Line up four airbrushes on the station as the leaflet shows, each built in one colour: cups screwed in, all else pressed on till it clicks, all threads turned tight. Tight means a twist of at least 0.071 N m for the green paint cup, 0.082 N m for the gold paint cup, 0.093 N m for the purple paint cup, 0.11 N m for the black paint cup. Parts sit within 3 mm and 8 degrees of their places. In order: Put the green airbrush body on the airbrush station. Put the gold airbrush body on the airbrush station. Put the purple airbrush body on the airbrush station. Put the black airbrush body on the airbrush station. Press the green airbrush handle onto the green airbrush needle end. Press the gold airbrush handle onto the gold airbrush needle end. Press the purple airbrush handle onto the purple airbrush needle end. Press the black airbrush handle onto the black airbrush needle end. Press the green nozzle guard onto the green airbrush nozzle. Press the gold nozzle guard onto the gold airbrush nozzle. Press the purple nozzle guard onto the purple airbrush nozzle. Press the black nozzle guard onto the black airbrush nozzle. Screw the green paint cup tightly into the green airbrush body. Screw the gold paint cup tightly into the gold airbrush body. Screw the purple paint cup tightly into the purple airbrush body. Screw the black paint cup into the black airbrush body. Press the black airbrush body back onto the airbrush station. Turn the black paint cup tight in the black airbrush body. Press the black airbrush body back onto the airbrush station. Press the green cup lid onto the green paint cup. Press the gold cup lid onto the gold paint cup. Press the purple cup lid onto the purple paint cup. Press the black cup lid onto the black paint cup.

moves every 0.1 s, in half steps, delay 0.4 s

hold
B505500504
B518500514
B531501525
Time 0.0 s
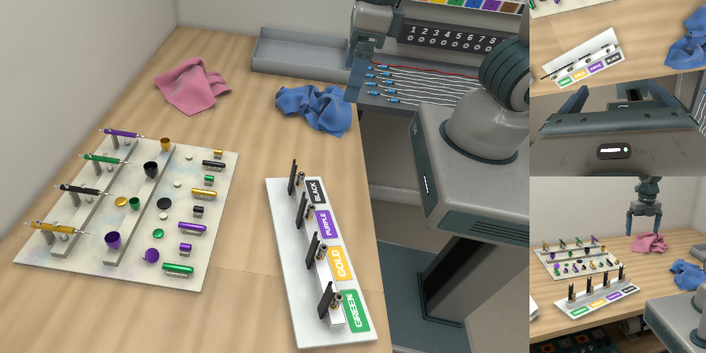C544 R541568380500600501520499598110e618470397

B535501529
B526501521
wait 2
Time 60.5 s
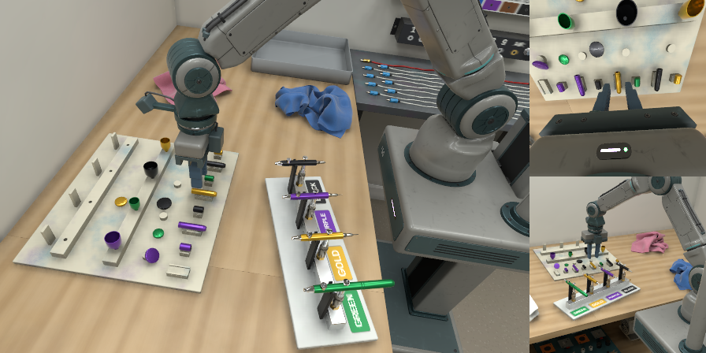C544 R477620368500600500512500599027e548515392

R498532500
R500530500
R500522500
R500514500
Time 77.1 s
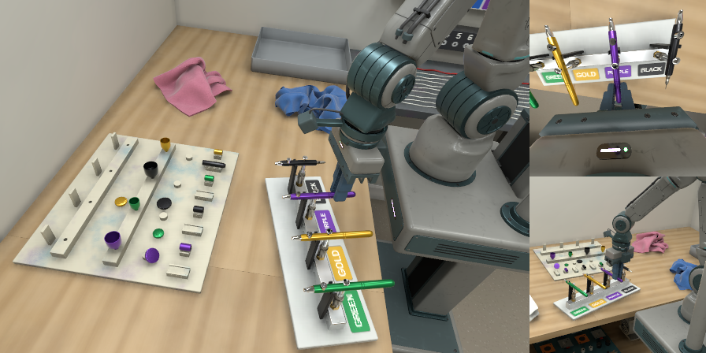C544 R542610354499600499486501599011e594491392

R500492502
R499482504
R484474514500502500500
R462470522500504500503
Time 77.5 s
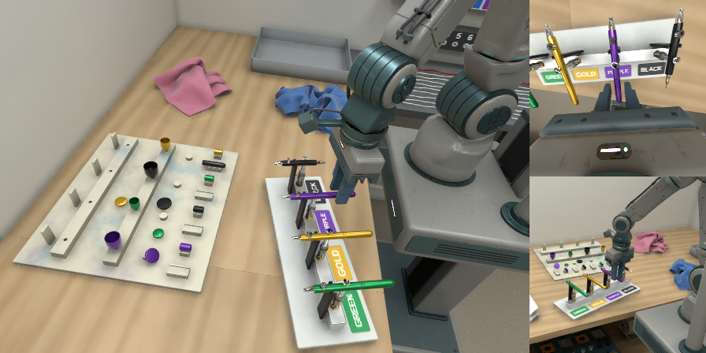C544 R542610354499600499486501599024e594491392

R436472534500508498500
R418476545500510498500
R406484551500512500500
R404490555502512502500
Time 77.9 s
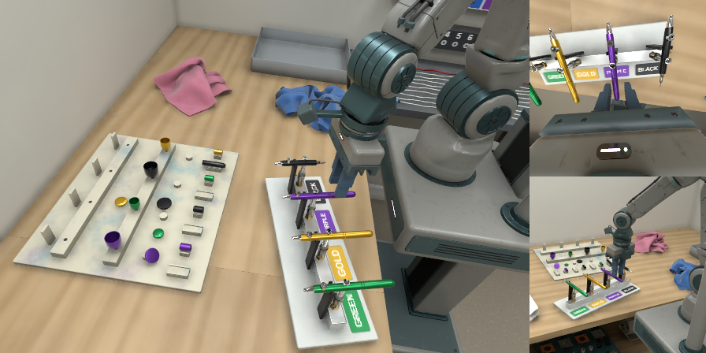C544 R540606356499600499487501599024e596490393

R404496555502512500500
R402500555500510500500
R402508553500510500500
R409518550500512500500
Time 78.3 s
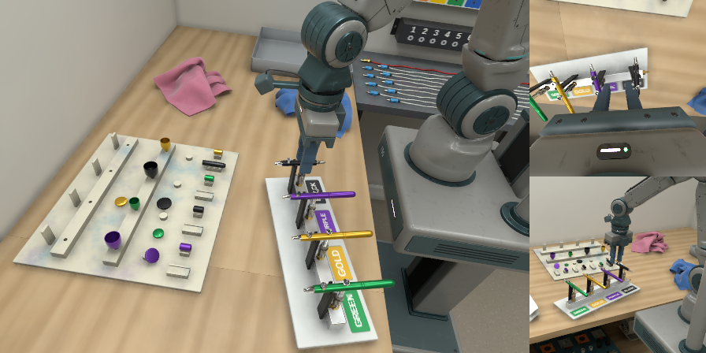C544 R523602366500600499495501600027e590492394

R413536546502512502500
R420552544502510502500
R426562541500508502500
R431564537500508500500
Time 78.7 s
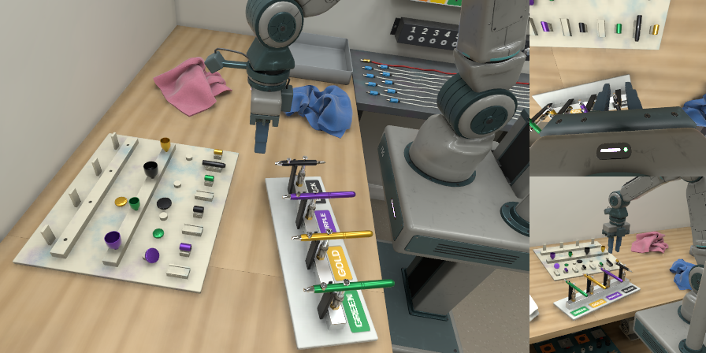C544 R503603377500600499502501600027e577496396

R446554530500506500500
R462540522500504502500
R480520513500502502500
R491508505
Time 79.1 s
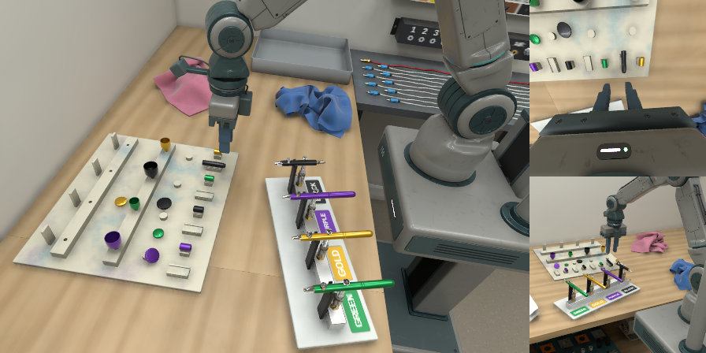C544 R487613386500600499509501600027e561504398

hold
hold
R502506500
R502516498
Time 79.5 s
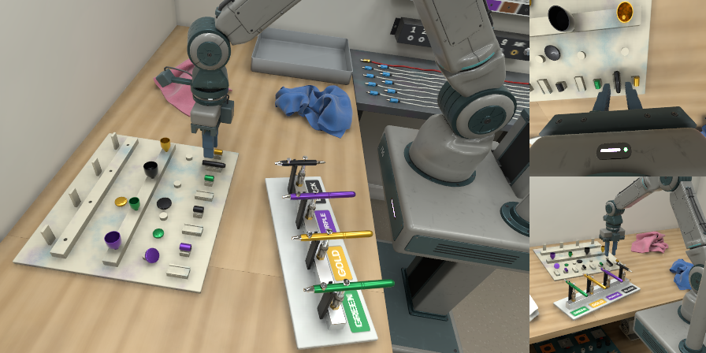C544 R480620390500600500512500599027e552511400

R500526498
R500532498
R500530500
R502526500
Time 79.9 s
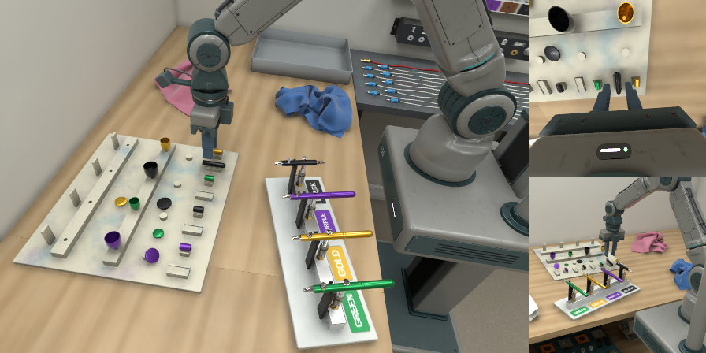C544 R480621390500600500512500599027e551512400

R500518500
R500510500
hold
hold
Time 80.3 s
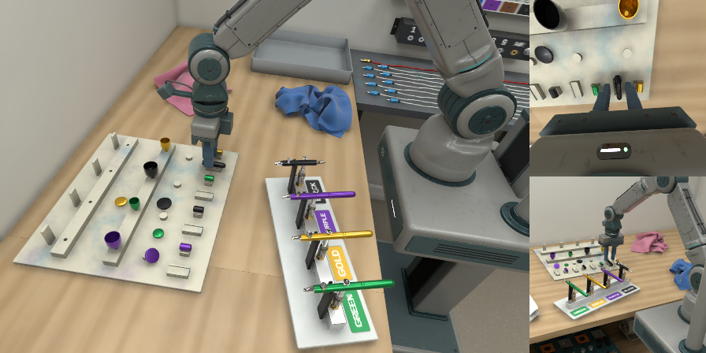C544 R480627390500600500512500599027e549514400

R500500500502502500473
hold
R500500500500500500500
hold
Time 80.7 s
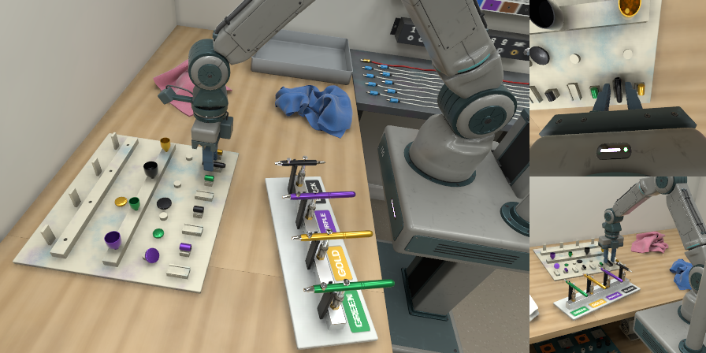C544 R480629390500600500512500599027e548515400

hold
hold
R500494500
R500484500
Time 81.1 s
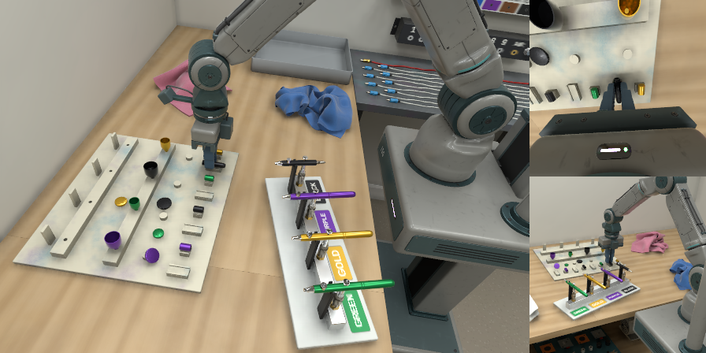C544 R480629390500600500512500599011e548515399

R502466500
R504446501
R506422499
R511406498500498500500
R521404495
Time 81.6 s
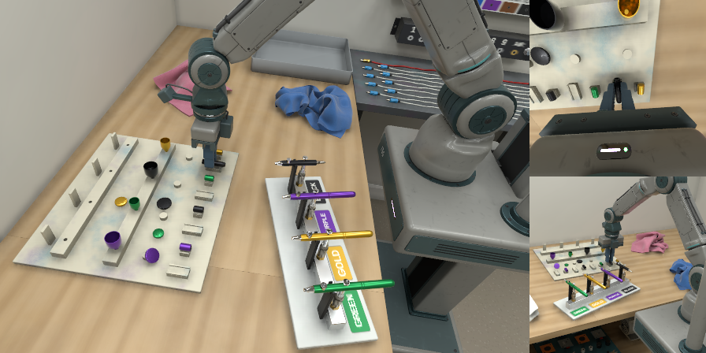C544 R480628390500600500512500599011e548515399

R533412495500496500500
R556436491500494500500
R581462487500490500500
R600484484500490498500
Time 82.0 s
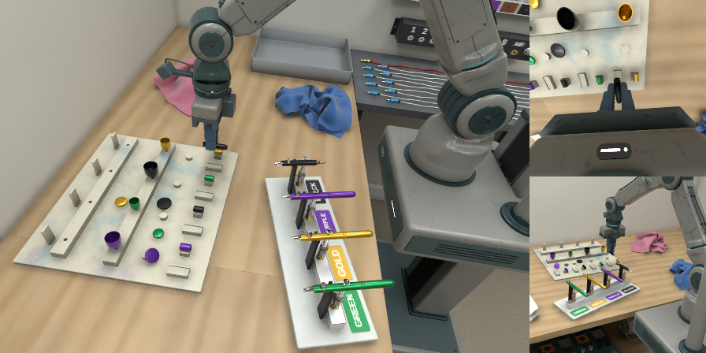C544 R482614390500600500512500599011e556508400

R608494483500488498500
R612498482500488498500
R615498480500488500500
R615500480500488500500
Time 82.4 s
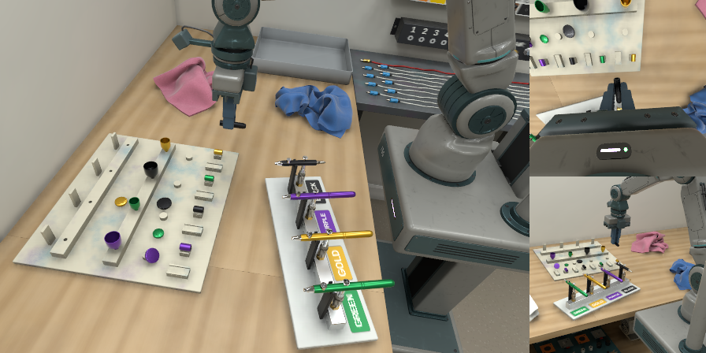C544 R493600388499600500508500600011e570499399

R614500482500486498500
R610504482498488498500
R604510483498488498500
R587528486500490500500
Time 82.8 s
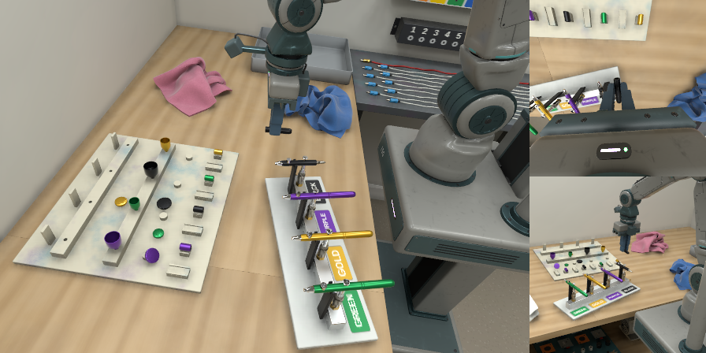C544 R513599384499600500500500600011e588492398

R566544491500492500500
R542548493
R523542496500498498500
R509526497
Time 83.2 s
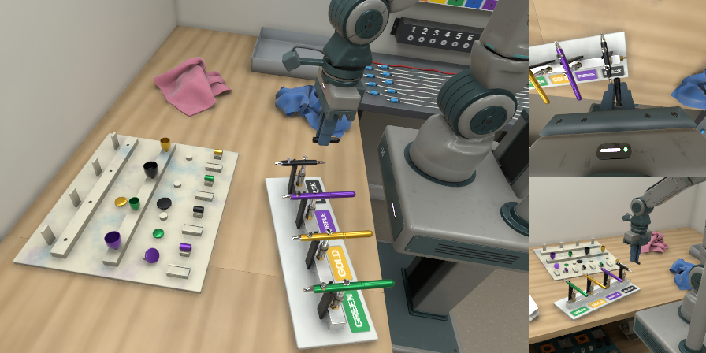C544 R538600379499600500490500600011e607489397

R502510500
hold
hold
R492500499
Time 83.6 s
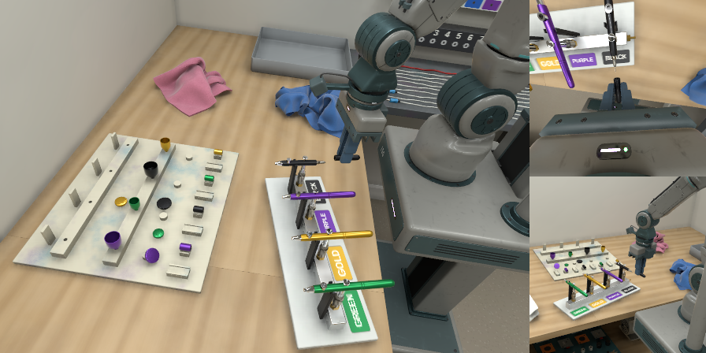C544 R549609378499600500486500599011e609489397

R484500497
R478500496
R476502498
R474500498
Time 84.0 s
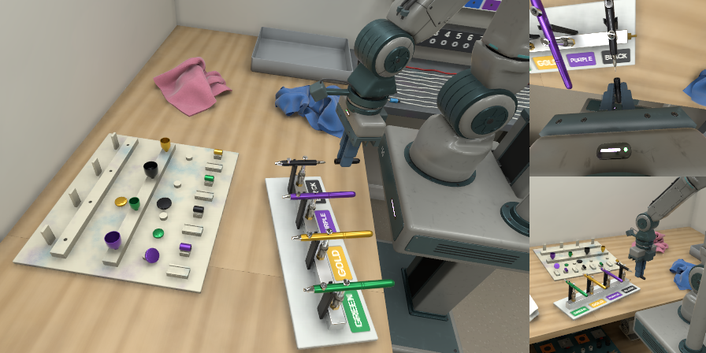C544 R549610378500600500486500599011e608489397

R476500496
R478500496
R482500497
R484500497
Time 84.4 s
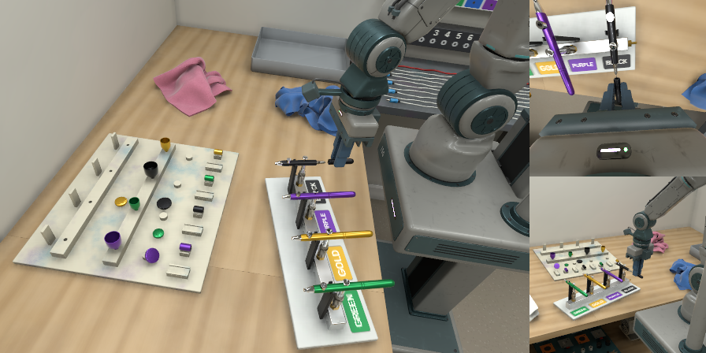C544 R545610377500600500486500599011e604489397

R484500497
hold
R498500502
R502500502
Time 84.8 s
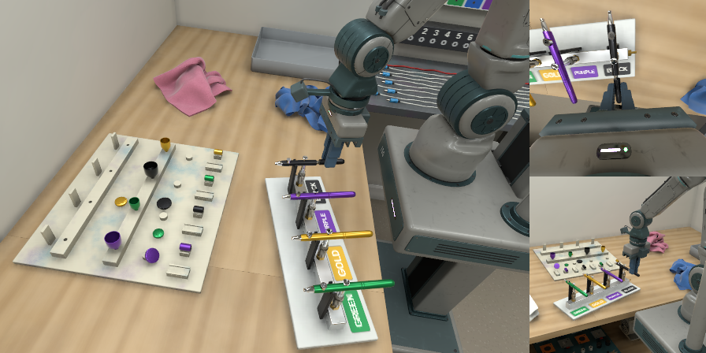C544 R541611376500600500486500599011e599490396

R506500503
hold
hold
R500500500500500500500
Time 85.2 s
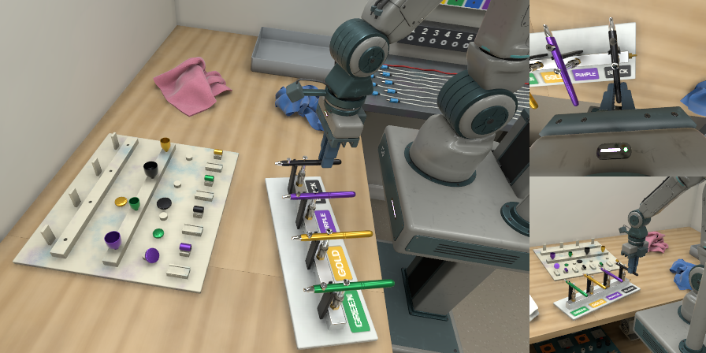C544 R539610376500600500486500599011e598490396

hold
hold
hold
R502500502500500500513
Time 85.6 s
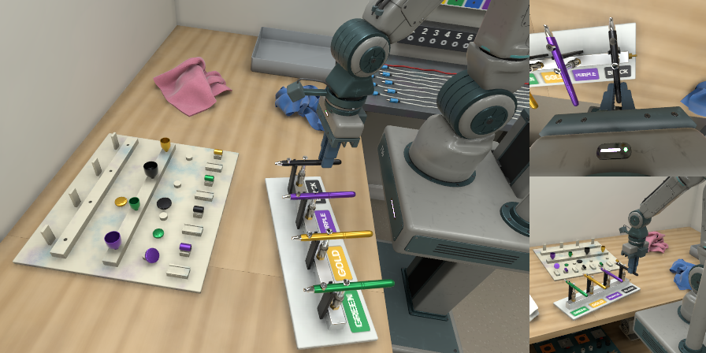C544 R539611376499600500486500599011e599490396

hold
hold
hold
hold
R500492500
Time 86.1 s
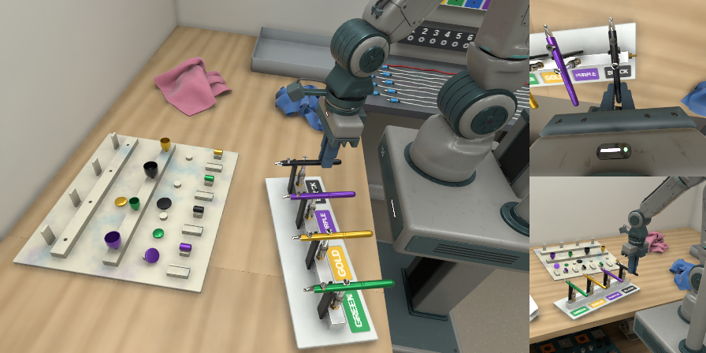C544 R539611376500600500486500599021e598490396

R498482502
R482472501500502500503
R459468501500506500500
R429470502500510500500
R406476503500512500500
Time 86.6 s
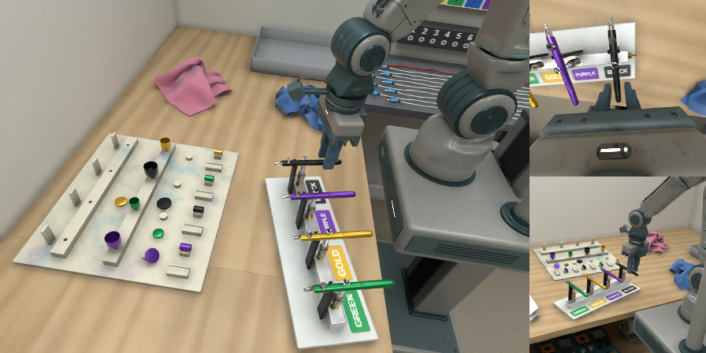C544 R539610376500600500486500599024e599490396

R392486502500514500500
R390494502500514500500
R392502500500512500500
R394512501500512500500
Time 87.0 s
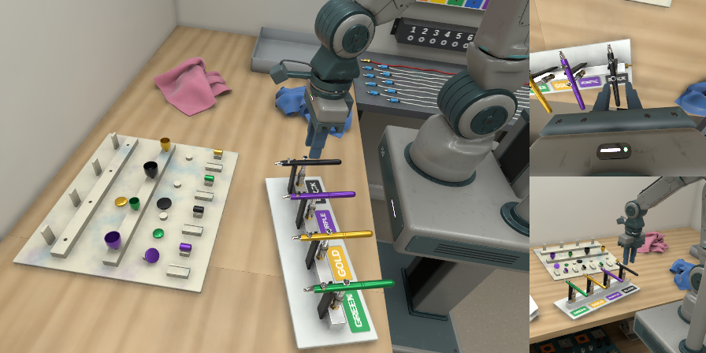C544 R529603377499600500491500600027e597490397

R400530502500512500500
R409548501500512502500
R421564501500510502500
R429570502500510502500
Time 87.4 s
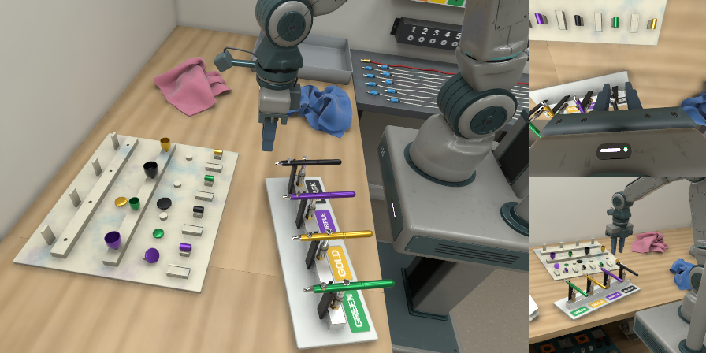C544 R506602378500600500501500600027e580495397

R443560501500508502500
R460544499
R480522501500502502500
R492508501
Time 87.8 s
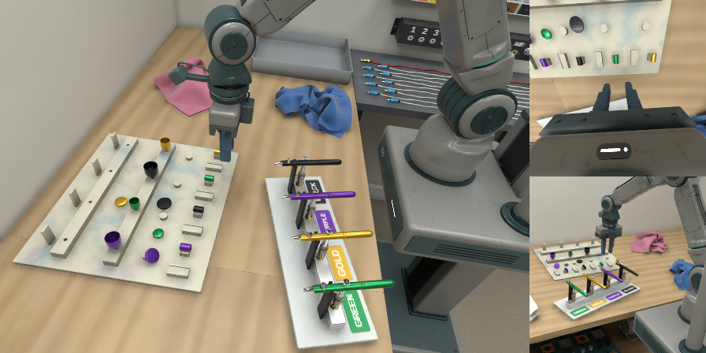C544 R488613378500600500509500600027e561504396

hold
hold
hold
R502508500
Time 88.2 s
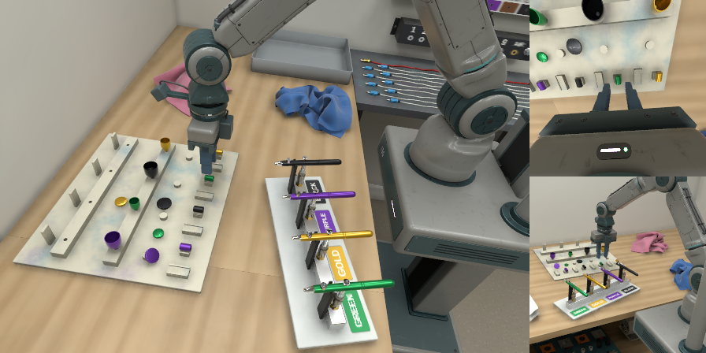C544 R481621379500600500512500599027e551512395

R502516500
R500526502
R500530502
R500530502
R500526500
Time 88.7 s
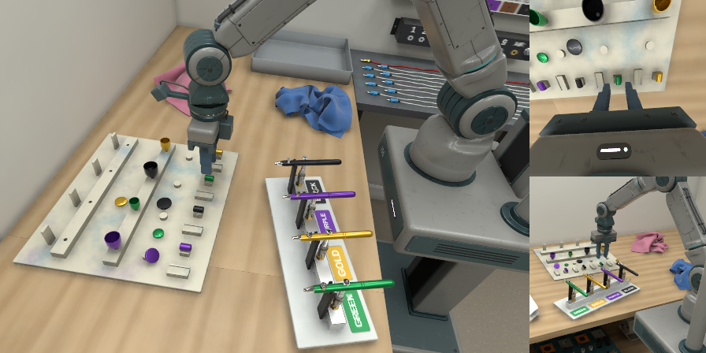C544 R481621378499600500512501599027e551512395

R500516500
R500510500
hold
hold
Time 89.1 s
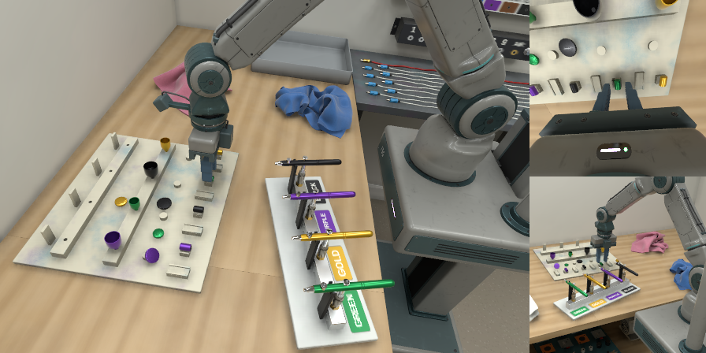C544 R481627379500600500512500599027e549514395

R500500500500500500473
hold
hold
hold
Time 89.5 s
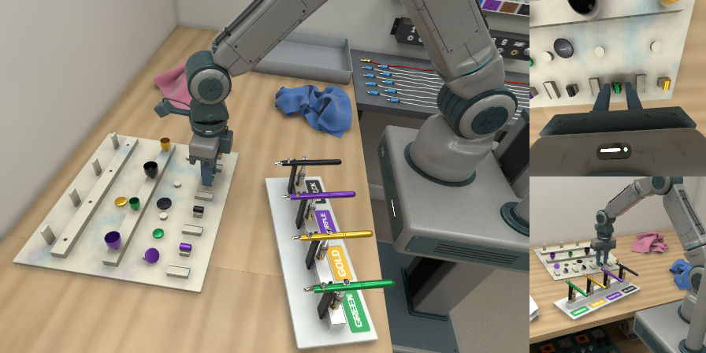C544 R481630379500600500512500599027e547515394

hold
hold
R500494500
R502486498
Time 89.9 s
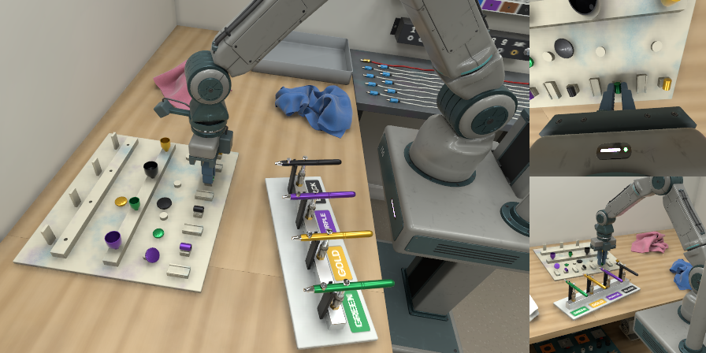C544 R481630379500600499512501599012e547515394

R505474493
R509466483500498500500
R518464464500496500500
R531468444500494498500
R543474424500492498500
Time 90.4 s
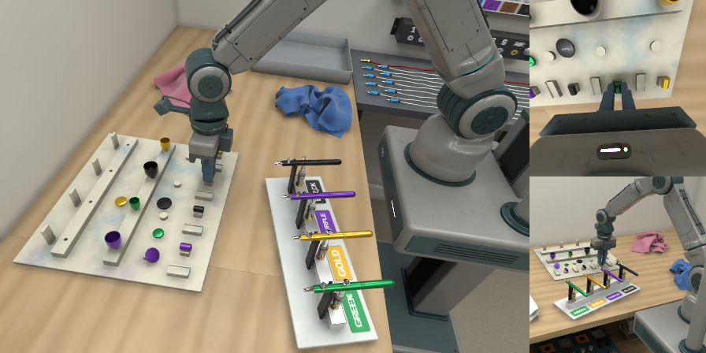C544 R481628379500600500512500599012e548515395

R549482409500492500500
R552484403500490500500
R554486404500490500500
R552484405500490500500
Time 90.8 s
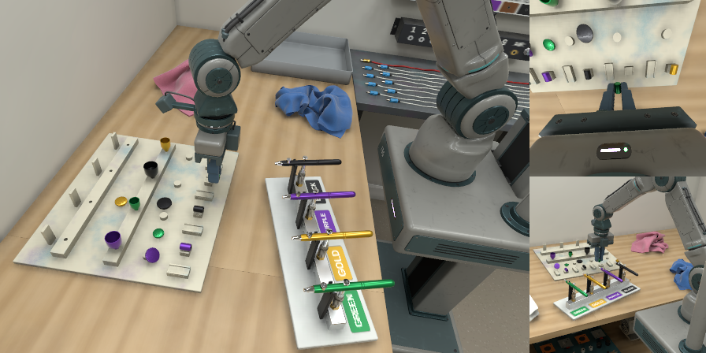C544 R486621370500600500509500600012e553511392

R552486405500490500500
R552484403498490500500
R554484404498490500500
R554484406500490500500
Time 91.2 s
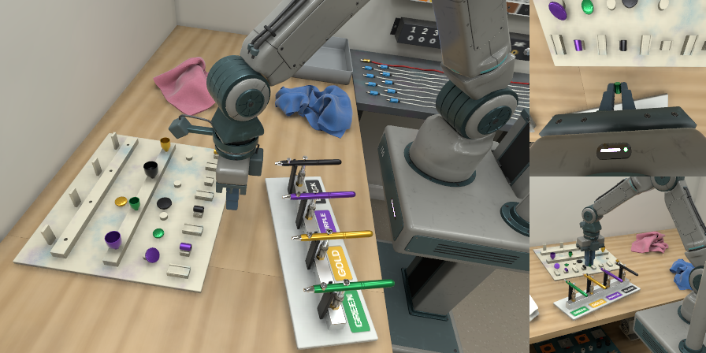C544 R496618350500600500502500600012e559508384

R552486405500492500500
R550486409500492500500
R547486414498492500500
R537490433498492500500
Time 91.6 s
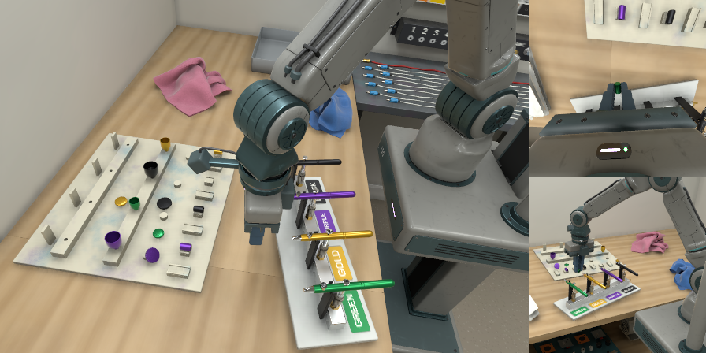C544 R507614330500600500495500600012e563506376

R526494454
R514496478
hold
R500500500
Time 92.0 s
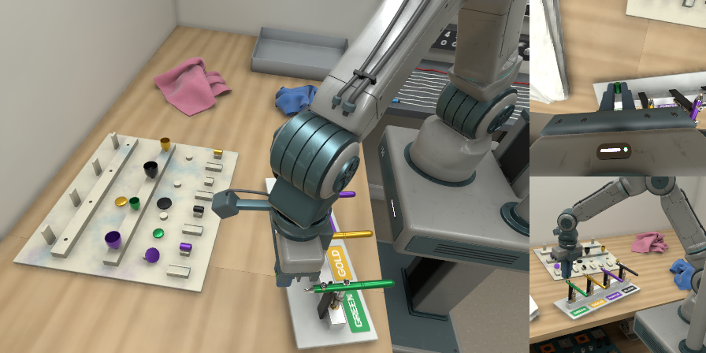C544 R516612311499600499489501599012e566507368

hold
hold
hold
R504496501
